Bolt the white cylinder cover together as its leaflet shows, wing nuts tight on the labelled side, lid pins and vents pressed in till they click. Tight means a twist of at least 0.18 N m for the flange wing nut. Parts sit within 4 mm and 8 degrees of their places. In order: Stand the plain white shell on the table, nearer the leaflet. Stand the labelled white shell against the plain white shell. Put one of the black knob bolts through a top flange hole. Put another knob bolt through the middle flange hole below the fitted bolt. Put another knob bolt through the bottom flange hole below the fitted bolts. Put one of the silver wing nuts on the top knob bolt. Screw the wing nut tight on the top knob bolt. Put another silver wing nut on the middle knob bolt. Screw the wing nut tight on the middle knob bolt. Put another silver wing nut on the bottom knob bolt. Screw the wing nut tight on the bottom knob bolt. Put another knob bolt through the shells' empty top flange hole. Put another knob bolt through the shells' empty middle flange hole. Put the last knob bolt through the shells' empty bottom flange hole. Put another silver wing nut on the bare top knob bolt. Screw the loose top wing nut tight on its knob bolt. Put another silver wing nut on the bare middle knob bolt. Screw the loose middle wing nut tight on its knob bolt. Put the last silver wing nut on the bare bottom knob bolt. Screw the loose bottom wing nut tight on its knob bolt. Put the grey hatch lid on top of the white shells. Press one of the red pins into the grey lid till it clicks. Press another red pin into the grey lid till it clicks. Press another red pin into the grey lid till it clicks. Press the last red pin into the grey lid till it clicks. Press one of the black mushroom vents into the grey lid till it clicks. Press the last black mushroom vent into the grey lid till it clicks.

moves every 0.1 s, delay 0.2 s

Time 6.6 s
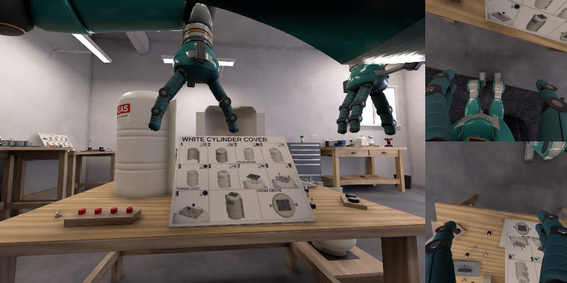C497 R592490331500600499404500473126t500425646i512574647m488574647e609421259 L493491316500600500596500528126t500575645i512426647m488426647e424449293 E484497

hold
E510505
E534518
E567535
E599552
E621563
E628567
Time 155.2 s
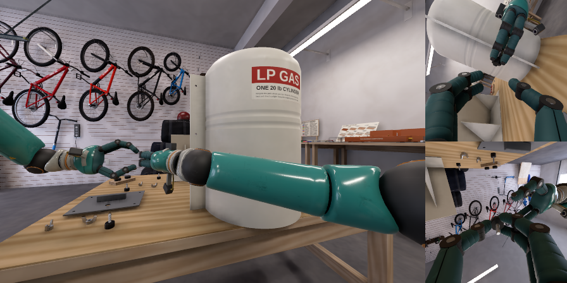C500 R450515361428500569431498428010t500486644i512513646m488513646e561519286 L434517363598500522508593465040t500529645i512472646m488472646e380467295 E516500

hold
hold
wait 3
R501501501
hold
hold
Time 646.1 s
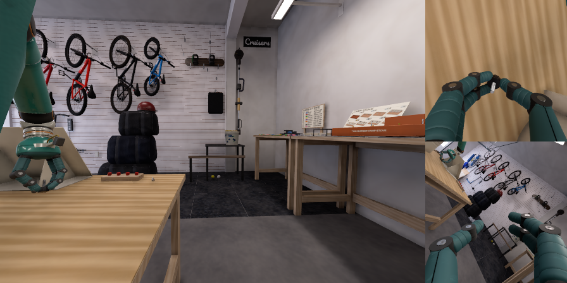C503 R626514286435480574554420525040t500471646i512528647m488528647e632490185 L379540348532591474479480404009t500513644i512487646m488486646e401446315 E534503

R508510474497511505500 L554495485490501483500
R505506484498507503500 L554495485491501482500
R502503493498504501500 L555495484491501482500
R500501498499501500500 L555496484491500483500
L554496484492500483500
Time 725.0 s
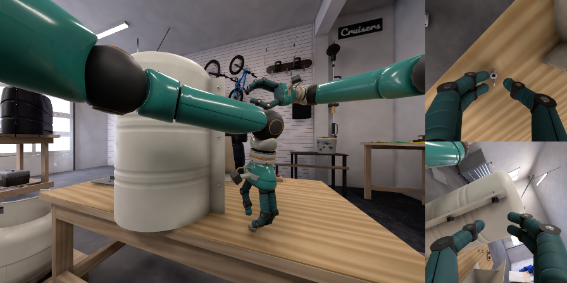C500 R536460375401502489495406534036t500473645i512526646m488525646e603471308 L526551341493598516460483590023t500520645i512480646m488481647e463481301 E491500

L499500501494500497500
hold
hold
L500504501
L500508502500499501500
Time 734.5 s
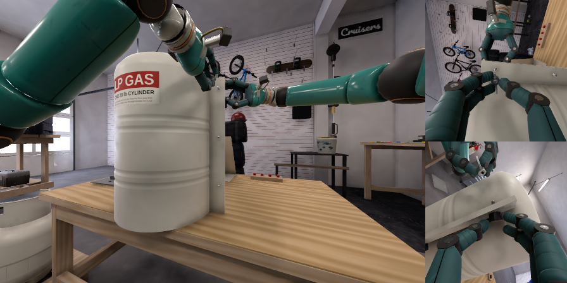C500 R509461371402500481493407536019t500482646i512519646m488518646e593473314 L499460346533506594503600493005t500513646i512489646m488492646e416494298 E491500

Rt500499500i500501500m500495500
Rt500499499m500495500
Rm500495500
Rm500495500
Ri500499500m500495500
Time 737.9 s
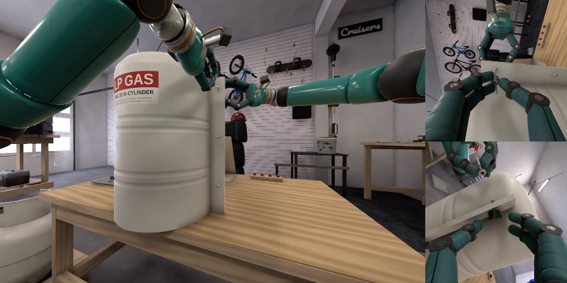C500 R510461371402500481493407536040t500471645i512528646m488527646e594473313 L499460346533506594503600493005t500513646i512489646m488492647e416494298 E491500

R515500503
R511500502
R507500502 Lt500496499i500503499m500503498
R504500501
hold
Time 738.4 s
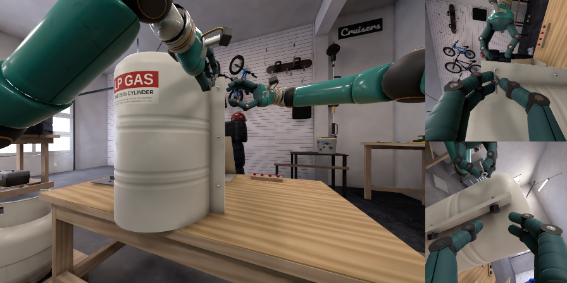C500 R517461372402500481493407536040t500471645i512528646m488527646e595473313 L499460346533506594503600493005t500513646i512489646m488492647e416494298 E491500

hold
hold
R496500499m500499500
R493500498t500509498i500494499m500494499
R489500496t500503500i500498500m500497500
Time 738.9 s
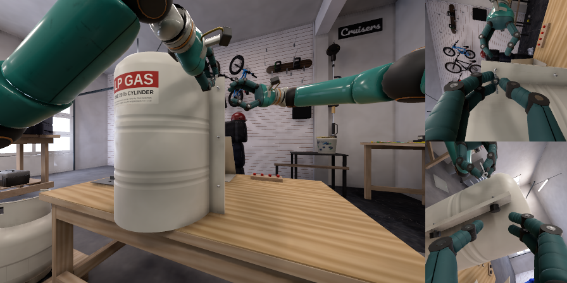C500 R518461373402500481493407536040t500471645i512528646m488527646e595473313 L499460346533506594503600493005t500513646i512489646m488493646e416494298 E491500

R485500495t500507498i500495499m500494499
R485500496t500517494i500487496m500486496
R486500497t500503500i500498500m500498500
R489500498t500494503i500503502m500505502
R493500499
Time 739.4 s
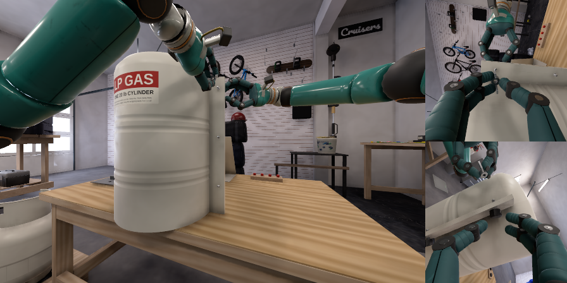C500 R512461371402500481493407536021t500481643i512521645m488519645e595473313 L499460346533506594503600493005t500513646i512489646m488493646e416494298 E491500

R496500499t500494502
hold
R500500500i500501500
hold
Rt500505500i500496500m500495500
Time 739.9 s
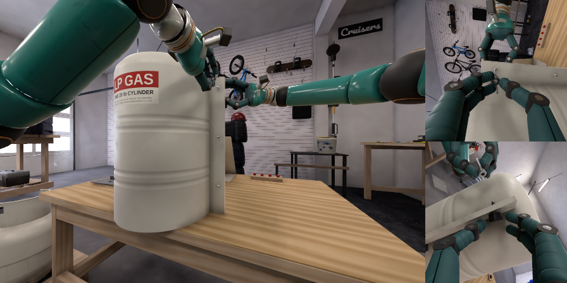C500 R509461370402500481493407536031t500475646i512523647m488524647e594473313 L499460346533506594503600493005t500513646i512489646m488493646e416494298 E491500

Ri500495500m500494500 Lm500502500
Rt500506500i500495500m500494500
Rt500506500i500495500m500494500
Rt500505500i500495500m500494500
Rt500506500i500495500m500494500
Rt500500499i500500499m500494500
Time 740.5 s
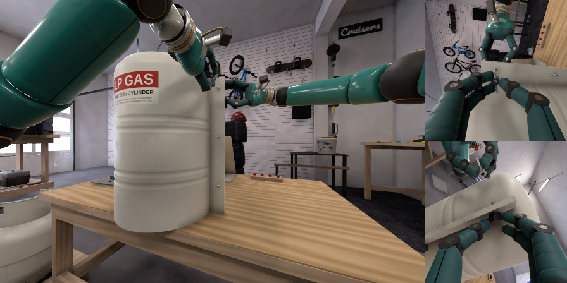C500 R509461370402500481493407536017t500483646i512518647m488516647e594473313 L499460346533506594503600493005t500513646i512489646m488492647e416494298 E491500

Ri500500499m500494499
Rm500494499
Rm500494500
Rt500505499i500496499m500497499
Rt500516493i500487495m500490494
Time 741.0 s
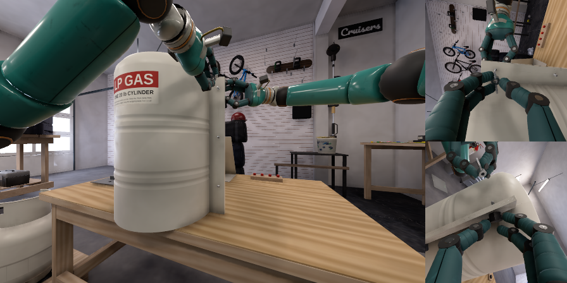C500 R509461370402500481493407536013t500483645i512518647m488507646e594473313 L499460346533506594503600493005t500513646i512489646m488492647e416494298 E491500

Rt500526486i500479491m500483489
Rt500527485i500475489m500483490
Rt500523487i500472488
Rt500521489i500471487m500491496
Ri500470486
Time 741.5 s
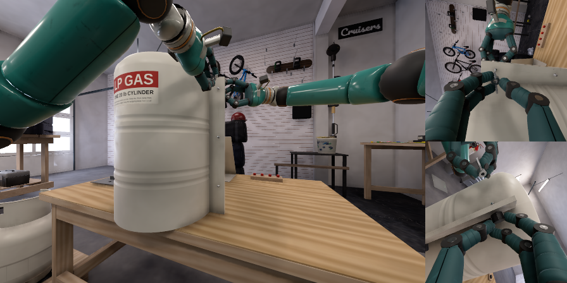C500 R509461370402500481493407536001t500490643i512520647m488495640e594473313 L499460346533506594503600493005t500513646i512489646m488492647e416494298 E491500

Rm500491495
R499500500499499500500
R499500499499497500500
R498500498498495500500
R498501498498495501500
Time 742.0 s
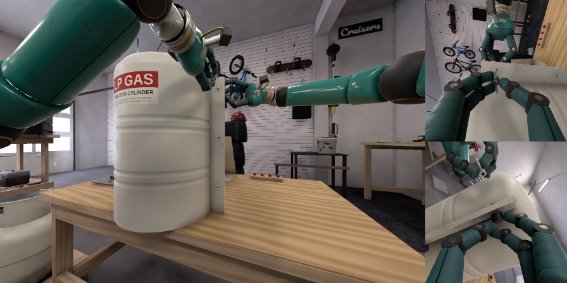C500 R508461370402500479492407536000t500489643i512519647m488495641e594473313 L499460346533506594503600493005t500513646i512489646m488492647e416494298 E491500

R497501498499495501500
R498500498499495501500
R498500498
hold
hold
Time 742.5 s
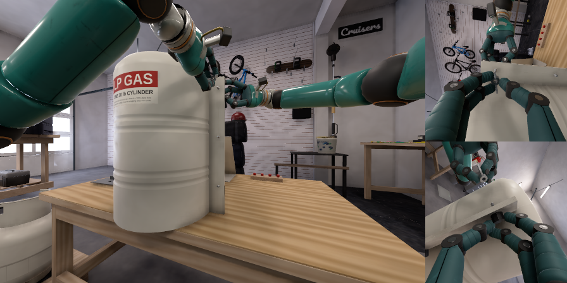C500 R508461369404498471490408538000t500490643i512520647m488495641e588474316 L499460346533506594503600493005t500513646i512489646m488492647e416494298 E491500

L501500504498500500500
Ri500469485 L502501509497499501500
L503501513496498501500
L503501516495497501500
L503500515496498501500
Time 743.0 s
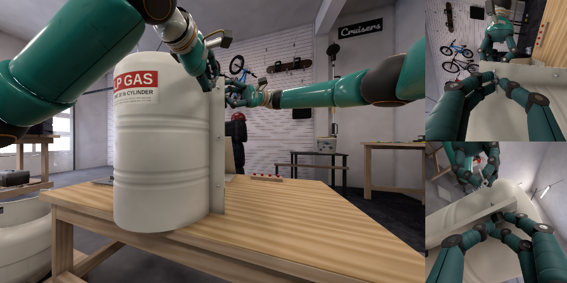C500 R507461369404498471490408538000t500490643i512520647m488495641e587474316 L500460348532509594502599490005t500513646i512489646m488492647e417494298 E491500

L503500512
L503500508
L502500505
hold
hold
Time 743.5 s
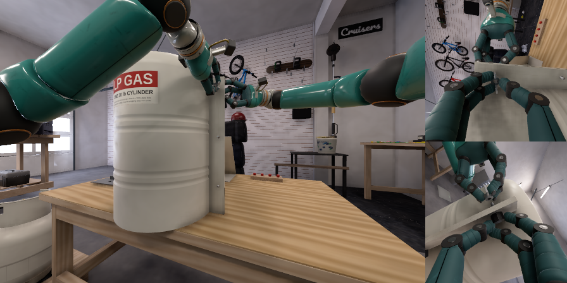C500 R507461369404498471490408538000t500490643i512520647m488495641e587474316 L501461355530514594502599485005t500513646i512489646m488492647e420492300 E491500

Lt500495498i500502500m500503499
Rt500520490
hold
L500500501
Ri500468484 L501499502
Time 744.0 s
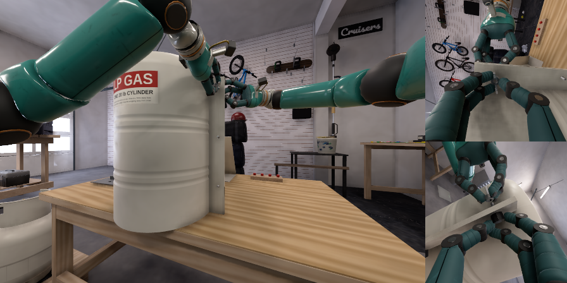C500 R507461369404498471490408538000t500489643i512519647m488495641e587474316 L502461355530514594502599485005t500513646i512488647m488492647e420492300 E491500

L501499502
L501499502
L501500503
L501500503
hold
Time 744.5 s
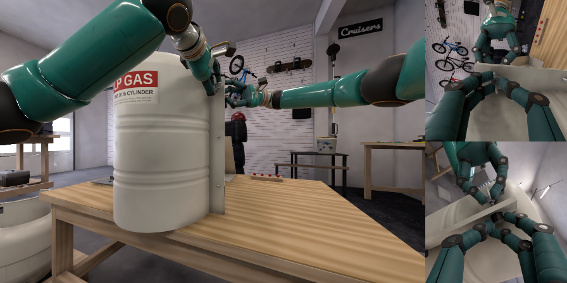C500 R507461369404498471490408538000t500489643i512519647m488494640e587474316 L502460357530514594502599485005t500513646i512488647m488492647e421492300 E491500

L500500501e499496500
L500500501
hold
L500500500
Li500504499
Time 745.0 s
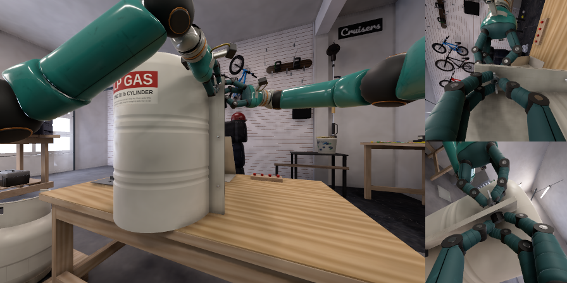C500 R508461369404498471490408538000t500489643i512519647m488494640e587474316 L502461358530514594502599485005t500512646i512488647m488492647e421491300 E491500

hold
L501500501
L501500503
L502500504500499502500
Ri500467483 L502499504501499504500
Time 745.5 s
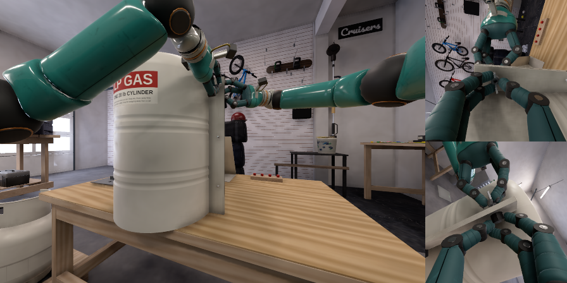C500 R508461369404498471490408538000t500489643i512519647m488494640e587474316 L502461358530514594502599485005t500512646i512489647m488492647e421491300 E491500

L501500503503500509500
L500500501505500514500
L500500500506500516500i500504498
L501500501507500516500m500503498
L501500501507500517500
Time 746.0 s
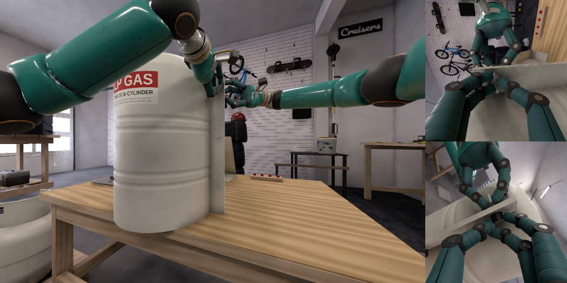C500 R508461369404498471491408538000t500489643i512519647m488494640e587474316 L503461359527513595486598490004t500512646i512489647m488493647e421488301 E491500

L500500500506500517500m500502499
L501500500505500514500e496486500
L501500500504500511500
Rt500520491m500491495 L500500500502500506500
hold
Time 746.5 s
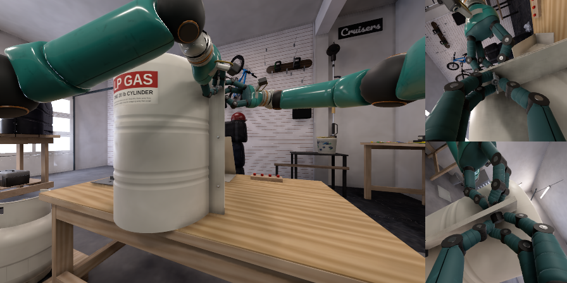C500 R508461369404498471491408538000t500489643i512519647m488494640e587474316 L503461359524510597458591501005t500513646i512489646m488493646e419482301 E491500

Lt500496499m500501500
hold
Rt500521489i500467482m500491494 Lt500497499i500503499
Lt500499500i500501500m500501500
Lt500501500i500499500m500499500
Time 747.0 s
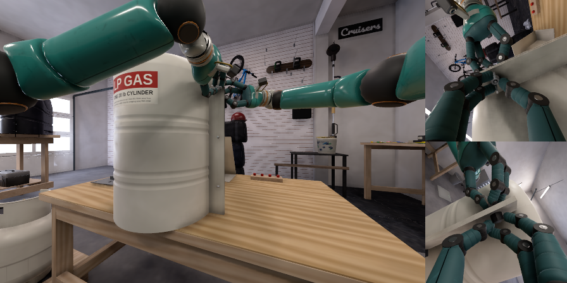C500 R508461369404498471491408538000t500489644i512519647m488494641e587474316 L503461359523510597455589502005t500513646i512489646m488493647e419480301 E491500

Lt500502500i500498500m500498500
Lt500503500i500497500m500496500
Lt500505500i500495500m500495500
Li500495500m500491500
Li500497500
Lt500501499
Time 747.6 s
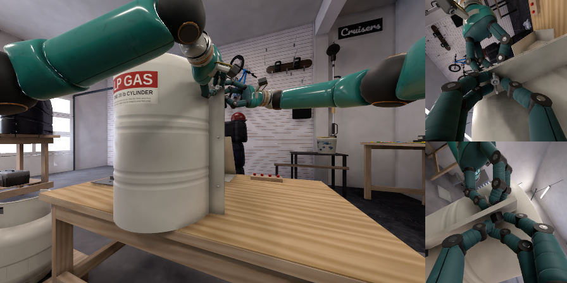C500 R508461369404498471491408538000t500489644i512519646m488494641e587474316 L503461360523510597455589502014t500517646i512484646m488488647e419480301 E491500

hold
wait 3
L499499497
L498499493
L497501489500500499500
L495503486499500498500
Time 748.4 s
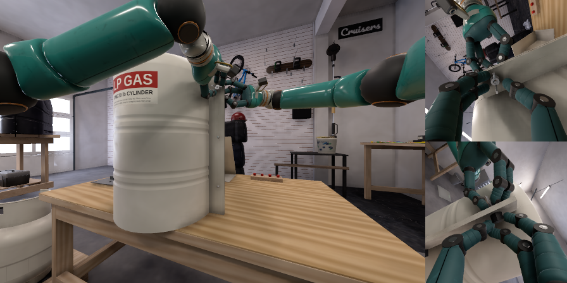C500 R508461369404498471490408538000t500489644i512519646m488494641e587474316 L503460359524510597455589502020t500519645i512482646m488482647e418480301 E491500

L493507485499501494500
L491511486499501491500
L492511490498501492500
L495509493498501494500
hold
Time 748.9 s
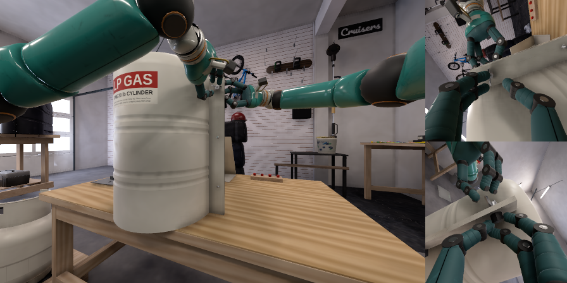C500 R508461369404498471490408538000t500489644i512519646m488494641e587474316 L500463352525509596462593501020t500519645i512482646m488482647e415485299 E491500

L499501499500500499500
hold
hold
hold
Lt500497503i500501502m500502502
Lt500474500i500503506m500505504
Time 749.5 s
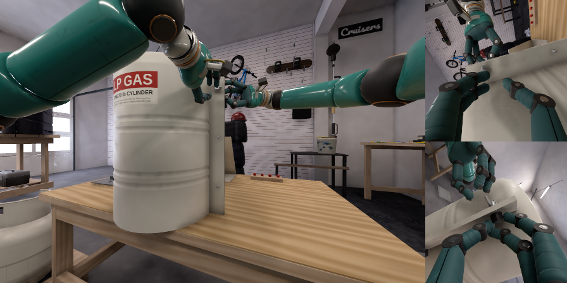C500 R508461369404498471490408538000t500489644i512519646m488494641e587474316 L498466350527509596468595500020t500519645i512482646m488482647e413488298 E491500

Lt500454492i500501508m500507507
Lt500450484i500508505m500508506
Li500508503
Lm500509500
Lt500483489i500511499
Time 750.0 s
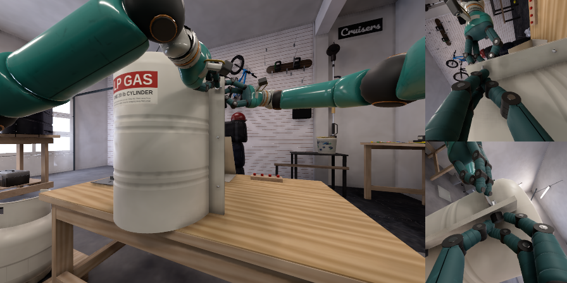C500 R508461369404498471490408538000t500489644i512519646m488494641e587474316 L498466350527509596468595500000t500482644i512479656m488480656e413488298 E491500

Lt500484489m500511499
Rt500521490i500466481 L500500500499500497500t500485490i500510499
L503500501494500481500t500485490m500511498e506515500
L507501502489501463500i500512498m500510498
L508500501487501456500t500484489e520539497
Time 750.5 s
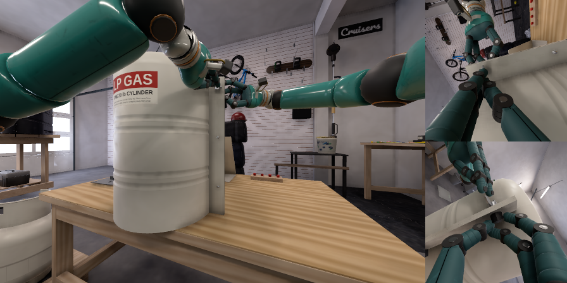C500 R508461369404498471490408538000t500489644i512518646m488494641e587474316 L499466350527509596474596498000t500481645i512477658m488478658e413489298 E491500

L507498499486500454500t500484490m500508499e524539495
L506496498486500454500i500508499e528538493
L506496498486500455500i500507499m500508499e531537491
L505495498486501454500e534536488
L504493498487501457500e534531487
